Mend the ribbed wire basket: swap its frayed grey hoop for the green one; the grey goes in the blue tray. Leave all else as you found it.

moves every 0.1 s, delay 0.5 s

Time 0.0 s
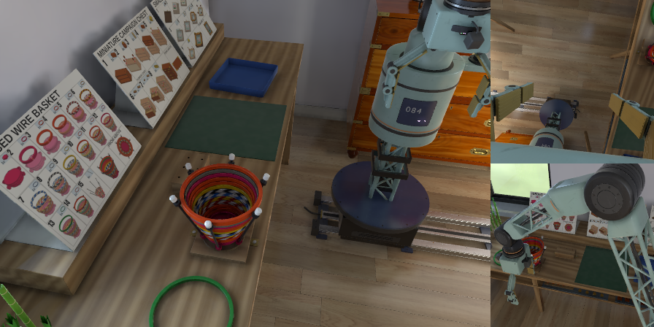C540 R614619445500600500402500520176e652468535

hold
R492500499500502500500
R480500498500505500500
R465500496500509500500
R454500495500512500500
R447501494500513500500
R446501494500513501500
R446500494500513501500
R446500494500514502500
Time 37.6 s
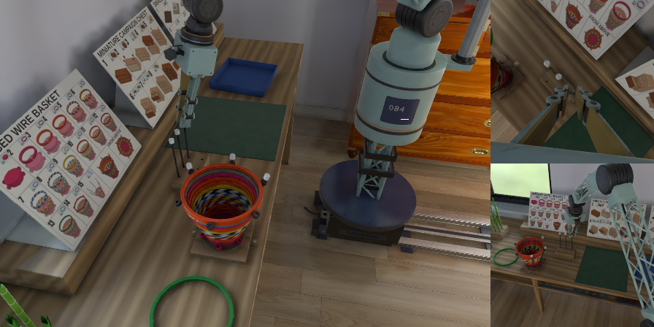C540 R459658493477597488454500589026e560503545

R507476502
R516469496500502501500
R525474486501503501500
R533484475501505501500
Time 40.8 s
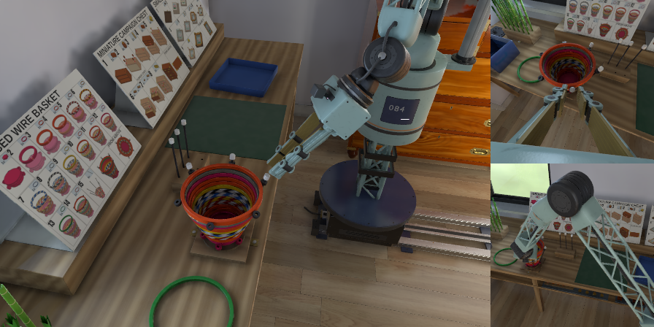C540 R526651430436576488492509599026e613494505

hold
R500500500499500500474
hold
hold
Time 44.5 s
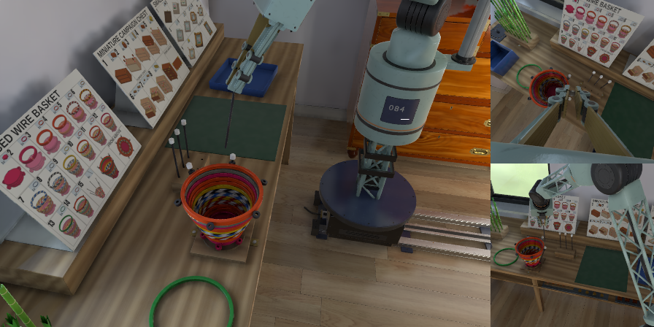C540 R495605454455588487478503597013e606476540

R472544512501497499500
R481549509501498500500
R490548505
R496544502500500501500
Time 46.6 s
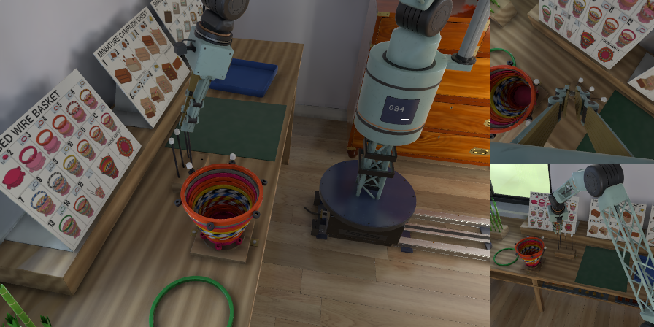C540 R466645467468594489468500595013e572499533

R500505500
R500505500
R500505500
R500505500
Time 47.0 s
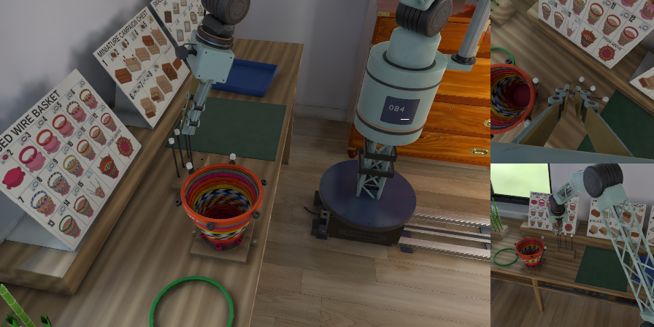C540 R466647467468594489468500595013e572499533

R500505500
R500505500
hold
hold
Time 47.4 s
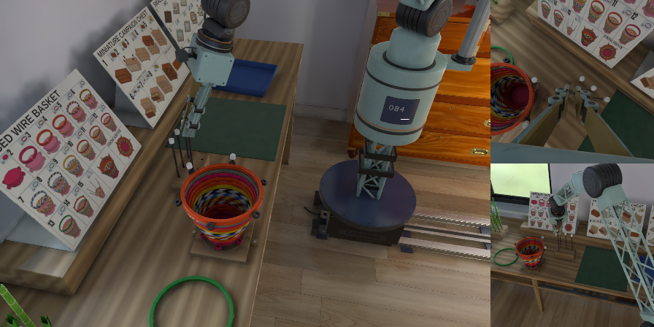C540 R466649467468594489468500595013e571500532

hold
R500508500
R500516500
R500520500
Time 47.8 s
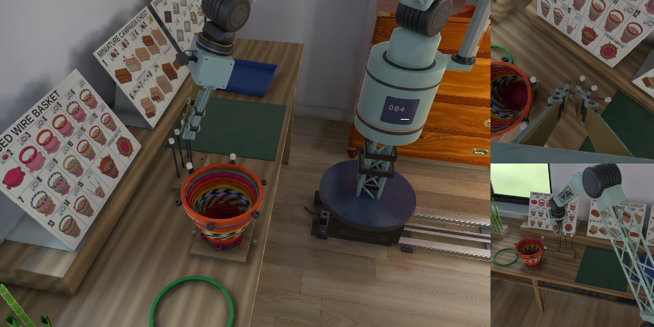C540 R466651467467594489468500595013e570501532

R500515500500500500514
R500508500
R500504500
hold
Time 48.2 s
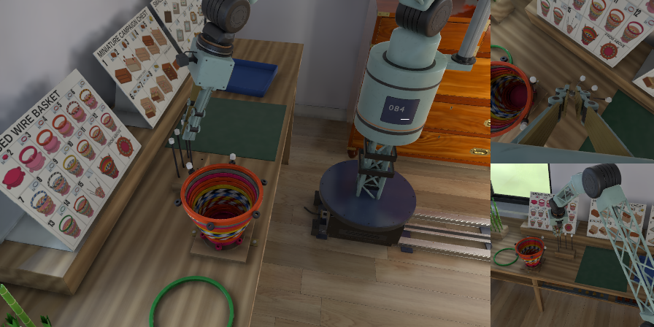C540 R466655467468594489468500595013e569503531

hold
hold
hold
hold
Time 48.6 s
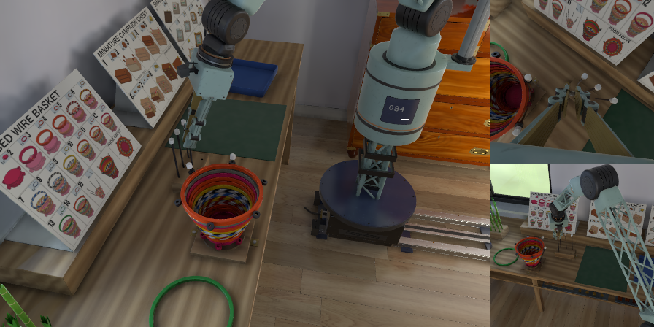C540 R466659467468594489468500595016e567505530

R504488501
R509477503500499500500
R516470502501495498500
R519473500501491496500
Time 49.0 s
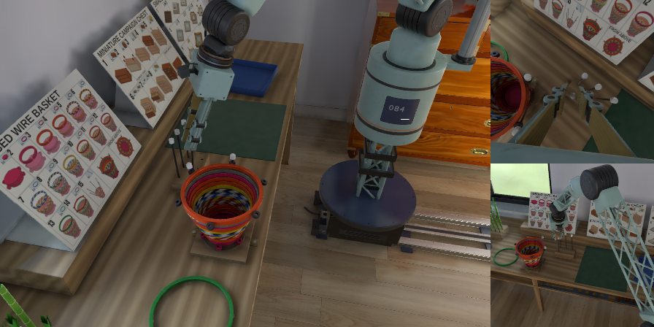C540 R466659467468594489468500595027e567505530

R520484497502487494500
R521493496501484493500
R520500494499482493500
R520500495497482494500
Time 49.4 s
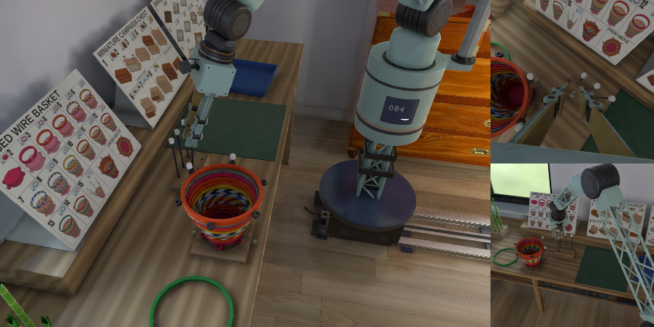C540 R469652468468594489467500594027e572499533

R520498495495482496500
R520499494493483498500
R520499494491484500500
R519498495490485502500
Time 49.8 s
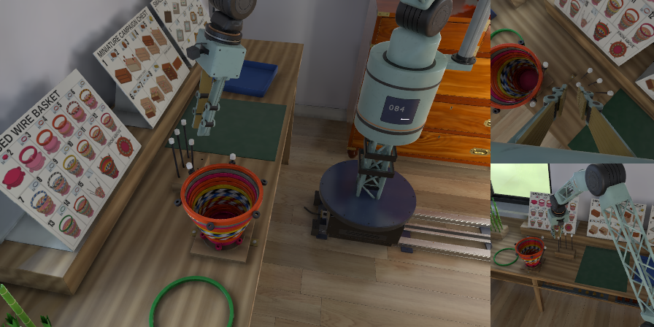C540 R478647466477596485449501586027e574496536

R515499495490486504500
R513498496490487505500
R512499497491489505500
R511500497491490505500
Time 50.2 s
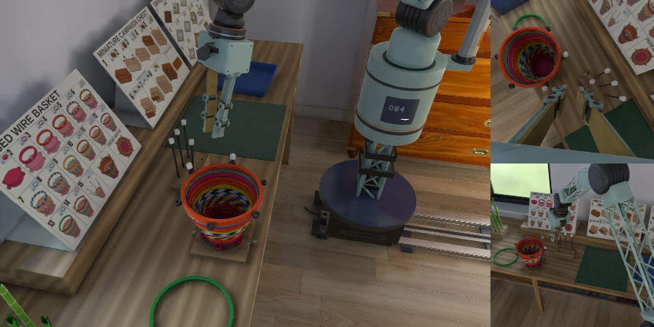C540 R486646464485595474429508570027e576493540

R510499498492491505500
R508500498492491505500
R509500497492491506500
R508502495492492506500
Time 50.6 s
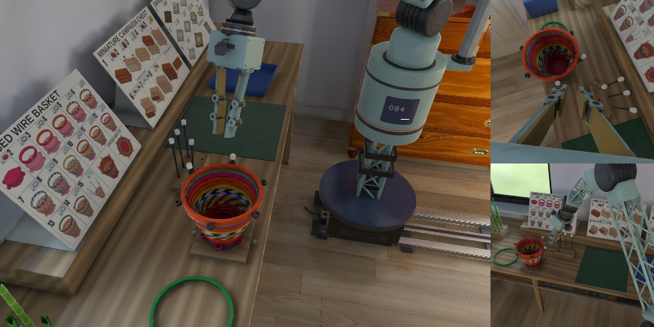C540 R492646462485590459417511554027e578489545

R508505492493492506500
R505509490494493506500
R501513489
R498513490498498501500
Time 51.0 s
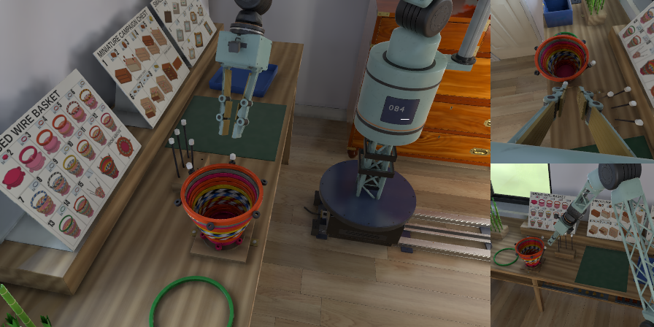C540 R497645461483582446409508540027e578487548

R498508494
hold
hold
hold
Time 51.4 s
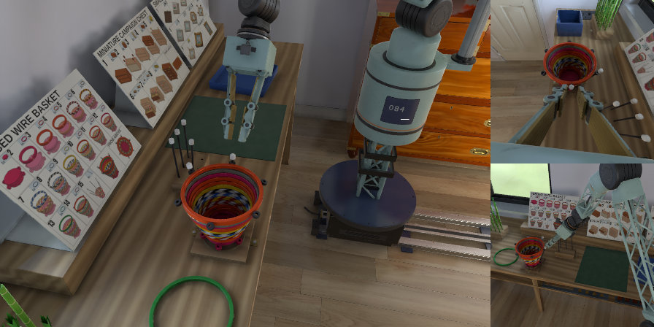C540 R499648458482577438405503532027e576490546

R499507494
R498512489
R496515486
R497512489
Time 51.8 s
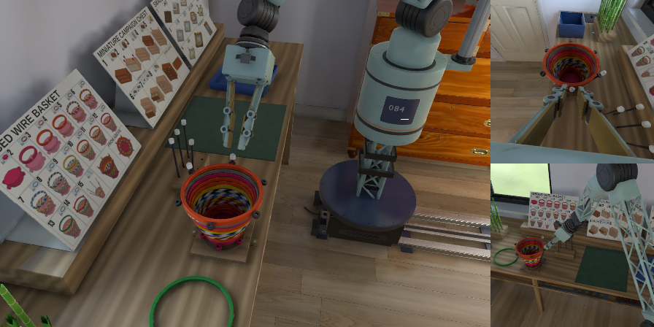C540 R499650456483576437405503530027e574492545

R499507494
hold
R500499501
R499500501500500500473
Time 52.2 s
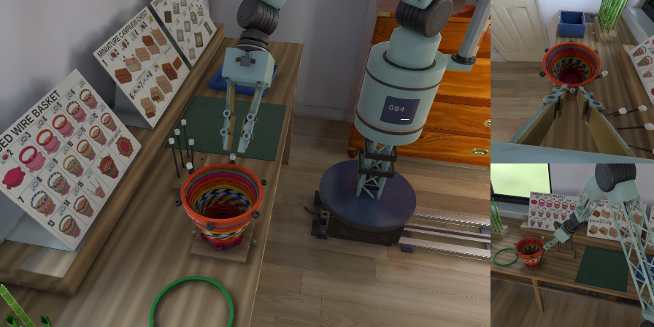C540 R498654453483576437405504530027e571495542

hold
hold
hold
hold
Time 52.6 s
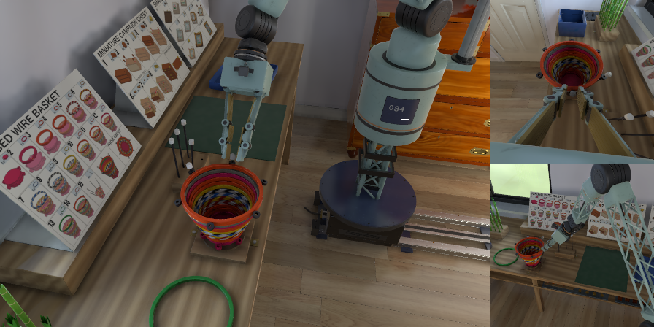C540 R498656450483576437405504530027e570496540

hold
hold
hold
R501490503
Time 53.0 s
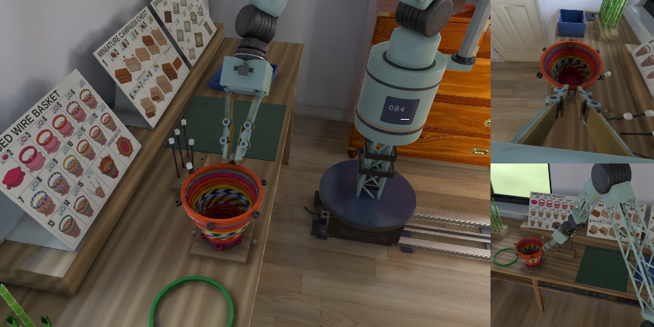C540 R497656451483576437405504530014e570496541

R502478508
R503469512
R503470511
R503470510
R503468511
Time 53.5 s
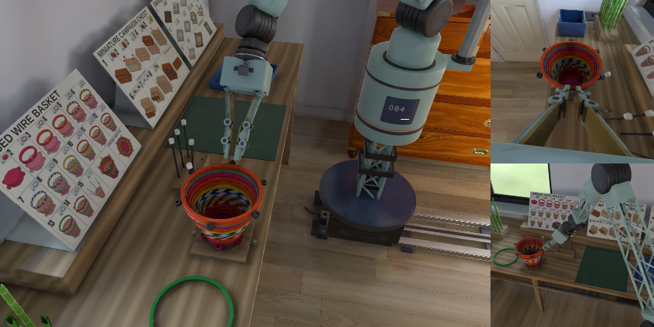C540 R497655451483576437405504530013e571496541

R503468512
R502469512500500500500
R502469512
R502468511
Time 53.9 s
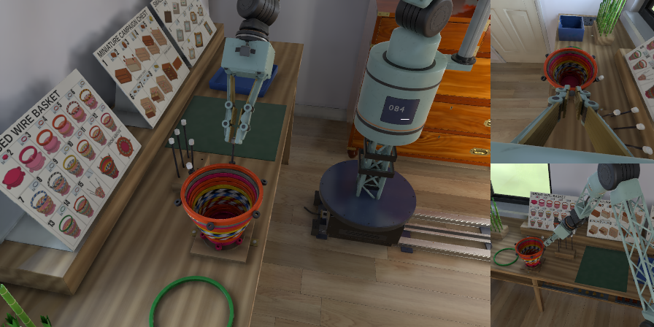C540 R499642456482576437405503531013e578488548

R503469511
R502469511501500499500
R498471513502500499500
R491478515504501498500
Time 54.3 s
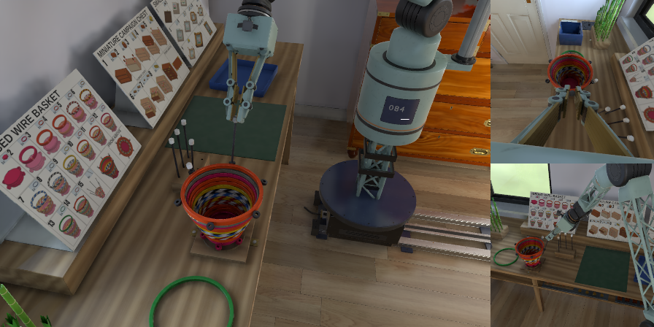C540 R500629461482576437405503531013e586480555

R476498515507503497500
R463519515511506496500
R455531514513507496500
R455530515513507497500
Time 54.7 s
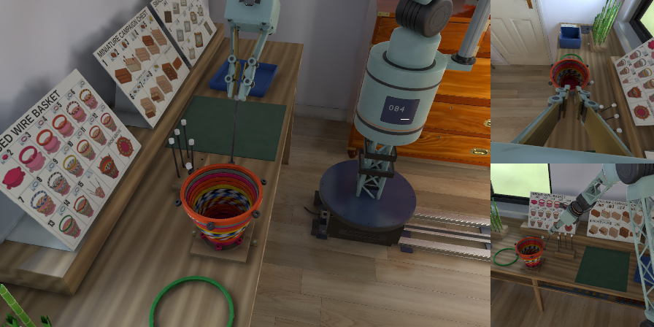C540 R500615466482577438405503531013e594474561

R455529515513508498500
R457531514513508498500
R467533511511506499500
R479535507507504501500
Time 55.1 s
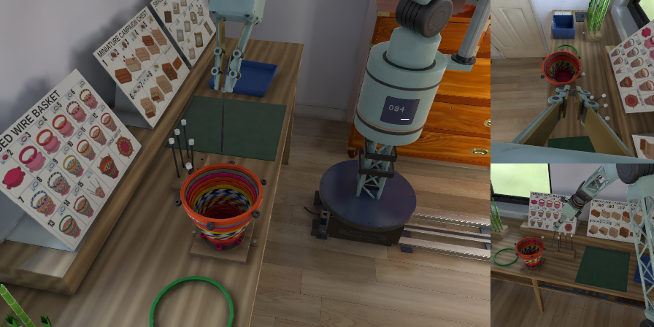C540 R487620473484585450407505537013e586479559

R490531503
R497524501501501502500
R501514500
hold
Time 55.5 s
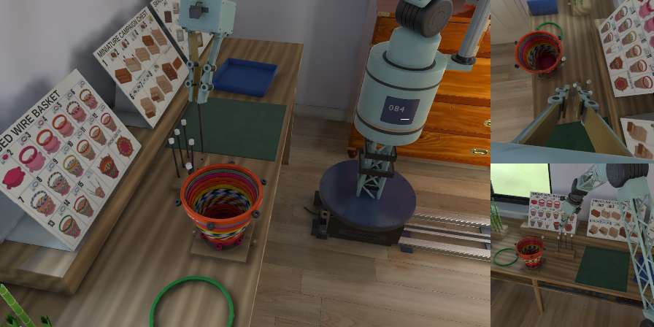C540 R469634479486594468411502546013e571491552

hold
hold
hold
R500502500
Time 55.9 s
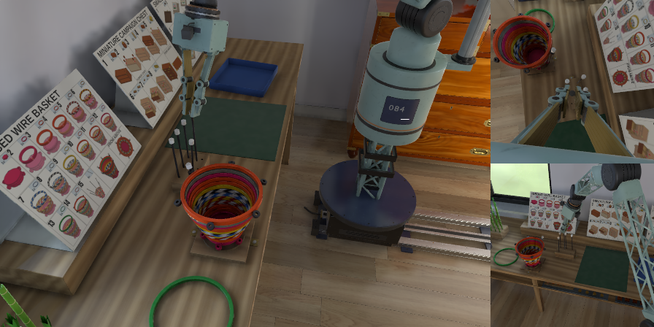C540 R468642479484594470412500547013e567495549

R500505500
R500506500
R500506500
R500505500
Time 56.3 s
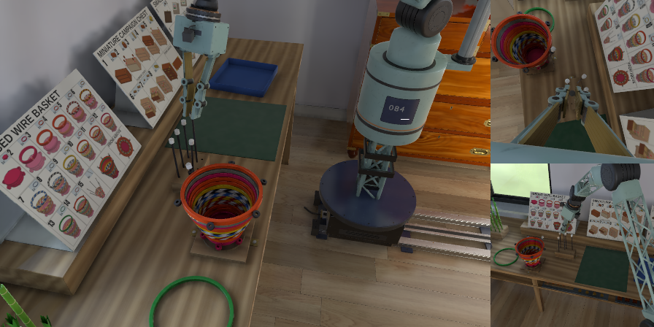C540 R468642479484594470412500547013e567495549

R500506500
R500506500
R500506500
R500506500
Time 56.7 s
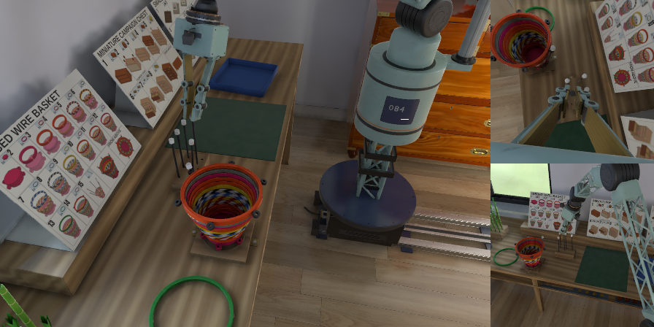C540 R468644479484594470412500547013e566496549

R500506500
R500506500
R500506500
R500506500
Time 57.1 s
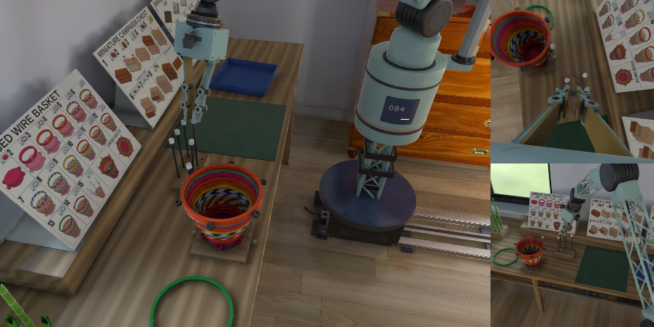C540 R468647479484594470412500547013e565497548

R500505500
R500503500
hold
hold
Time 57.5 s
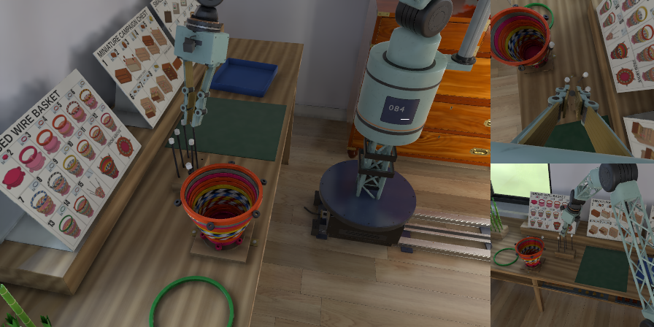C540 R468650479484594470412500547013e564498548

hold
R500508500
R500515500
R500519499
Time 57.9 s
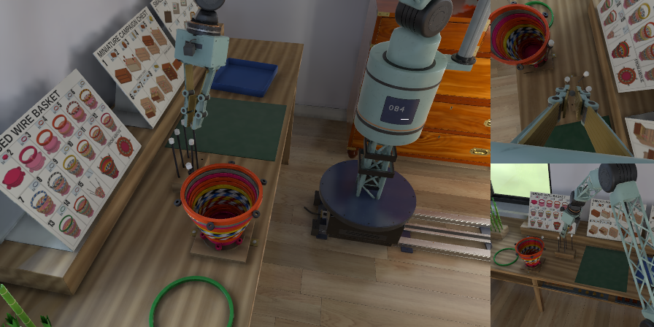C540 R468651479484594470412500547013e564498548

R500516500500500500513
R500510500
hold
hold
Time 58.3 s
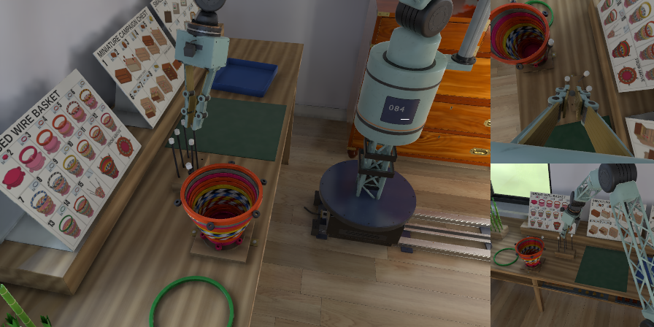C540 R468654479484594470412500547013e562500547

hold
hold
hold
hold
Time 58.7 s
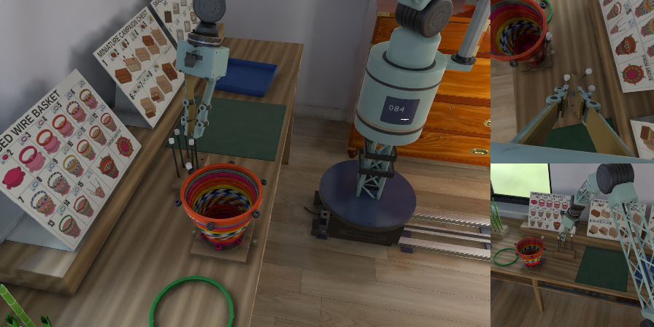C540 R468659479484594470412500547027e561502546

R502490504
R504479506
R505470501499503498500
R503471491499505495500
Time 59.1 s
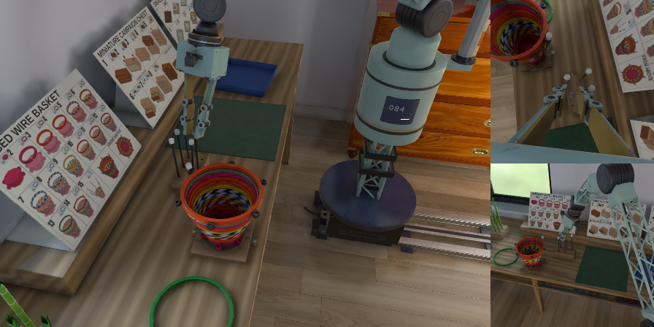C540 R468658479484594470412500547027e561502546

R501480477498508491500
R498489465497510489500
R496496457496511488500
R497496456495511488500
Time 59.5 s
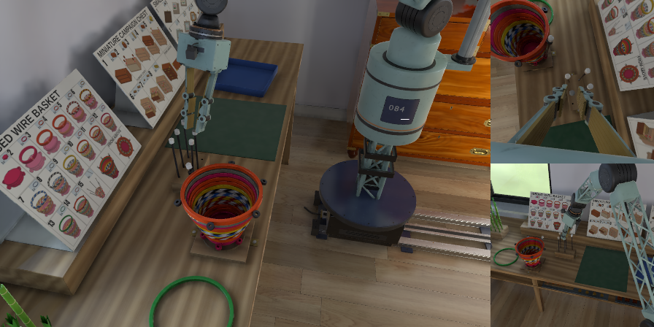C540 R469651480484594469413501549027e564498548

R497495458495511488500
R497497458495511489500
R498503460495510490500
R499509464495508492500
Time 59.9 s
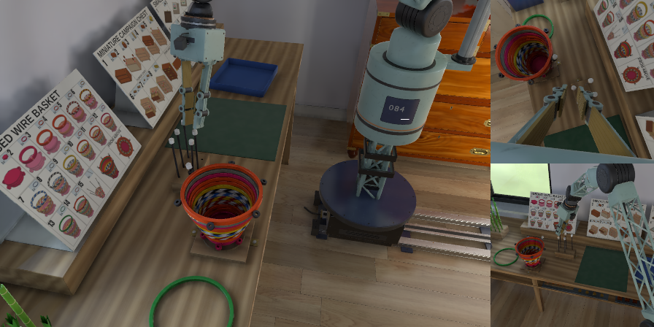C540 R469644467493595468422514560027e562502543

R499515475496505496500
R500516486
R501510494497500500500
R500505498498500500500
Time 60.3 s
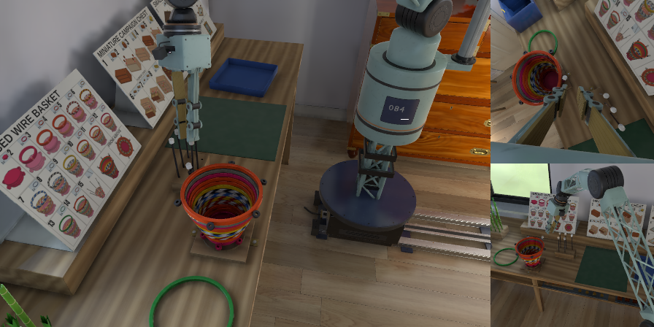C540 R468643450503594465436529571027e556512535

hold
hold
R500508496
R501515493
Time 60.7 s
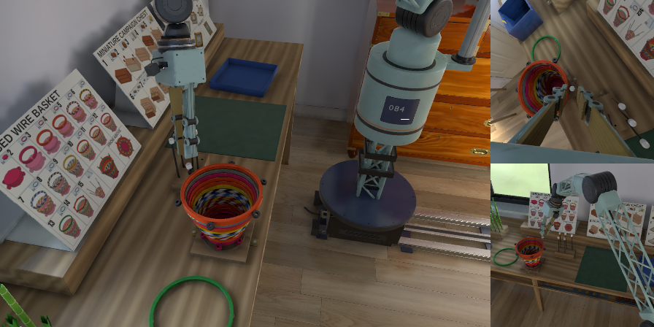C540 R468649443505592462440533573027e553518531

R501519492
R501515494
R500509497
hold
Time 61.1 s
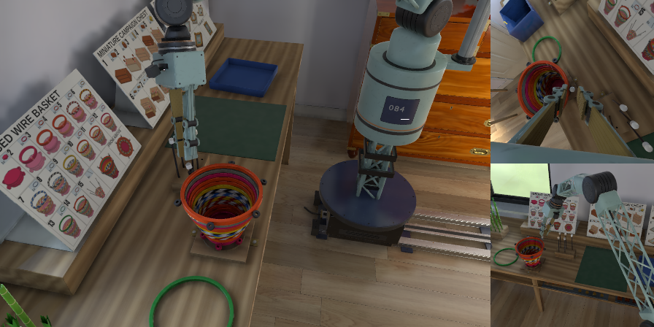C540 R468651442505592461440534573027e553518531

hold
R500499500500500500473
hold
hold
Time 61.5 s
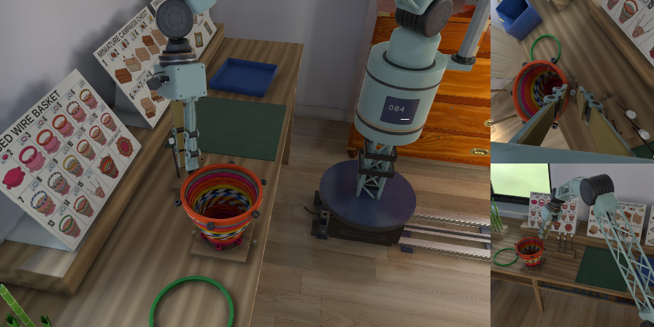C540 R468656440505592461440534573027e551522528

hold
hold
hold
hold
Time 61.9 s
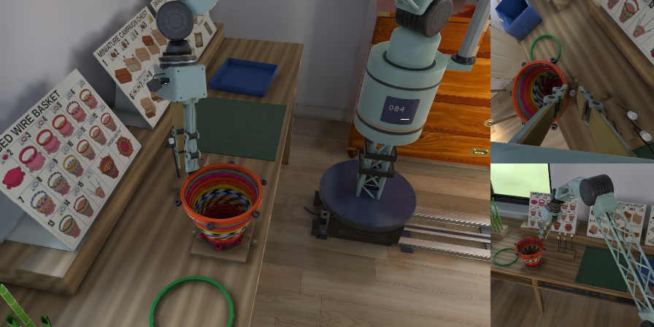C540 R468656440505592461440534573027e551522528

hold
R497489503
R494478506
R492468508
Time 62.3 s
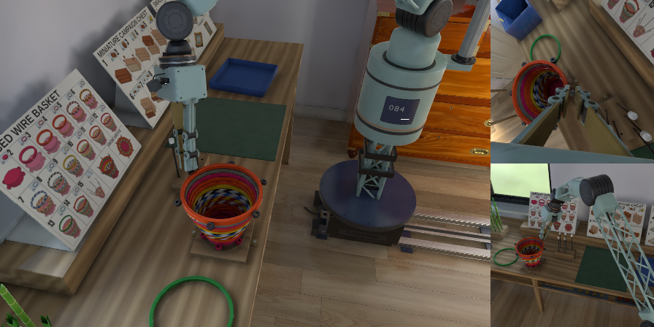C540 R468656440505592461440534573013e551522528

R491469507
R492468507
R491467508
R491467508
R491469508
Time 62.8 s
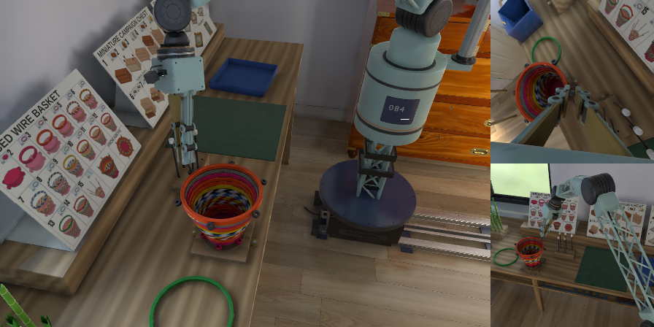C540 R465646442505592461440534573013e552519531

R491469508
R491467508
R491468508
R492468509500500500500
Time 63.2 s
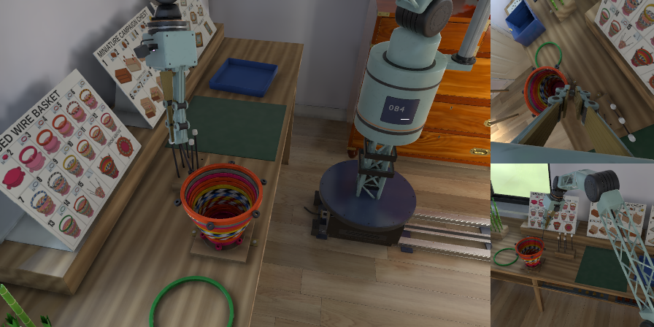C540 R462634445505592461440534573013e554515534

R494468513501501501500
R498469521502502502500
R507473533506504505500
R515479544509506507500
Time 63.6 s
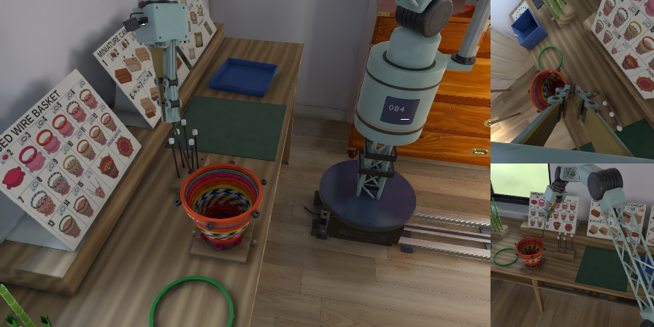C540 R458618449505592461440534573013e554513538

R520483549511507509500
R520486551512507509500
R520496550513506508500
R519510547513506507500
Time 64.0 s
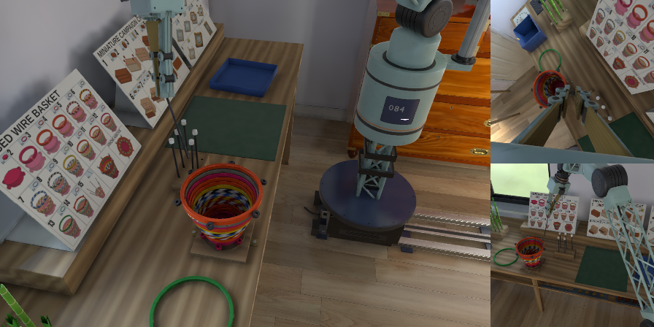C540 R458608458501593464441530576013e559504543

R514529536511505505500
R510544523508504503500
R504555511505502501500
R502556504
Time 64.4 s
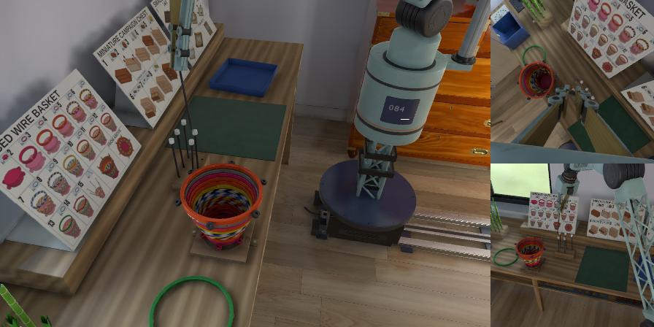C540 R466602479485596476447512584013e578486553

R501551501
R501544500
R501534500
R500524500
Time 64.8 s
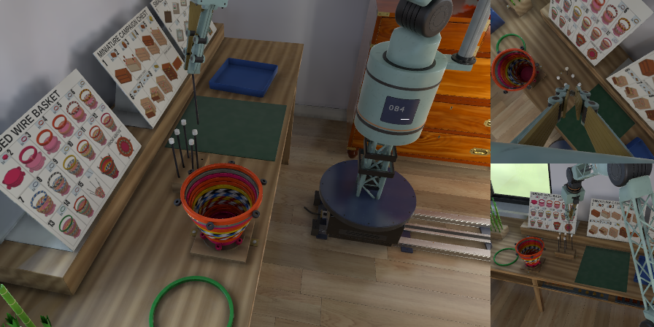C540 R470619490478597487451501587013e580484553

R500513500
hold
hold
hold
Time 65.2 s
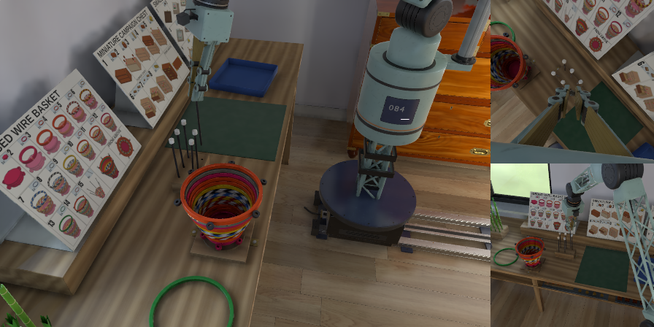C540 R470638490478597488451500587013e574490549

hold
R500503500
R500505500
R499506500
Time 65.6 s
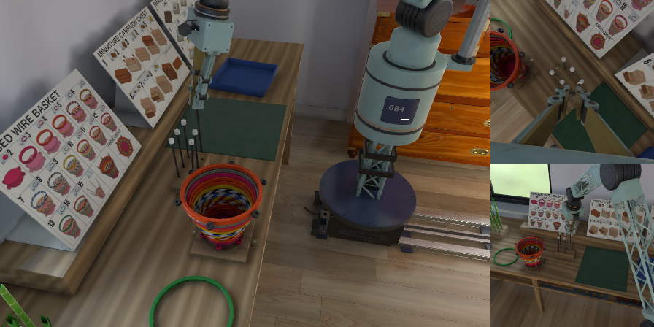C540 R470641490478597487451500587013e573491548

R499505500
R500505500
R500506500
R500505501
R500506501
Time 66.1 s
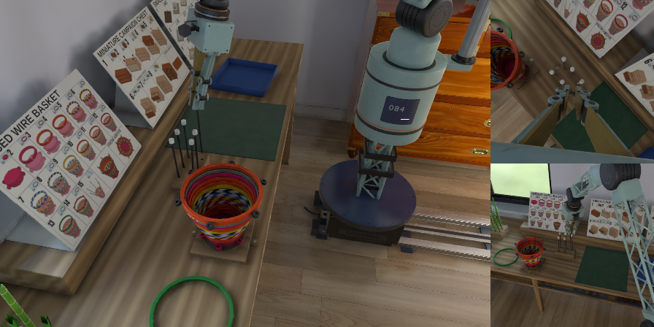C540 R470643490478597487451500587013e572492548

R500506500
R500506499
R500505500
R500505500
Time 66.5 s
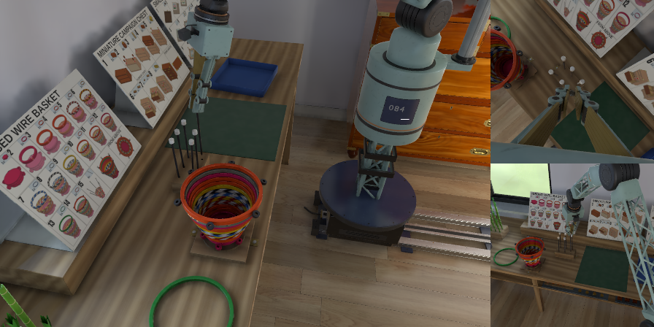C540 R470645490478597487451500587013e571493548

R500506500
R500506500
R500506500
R500505500
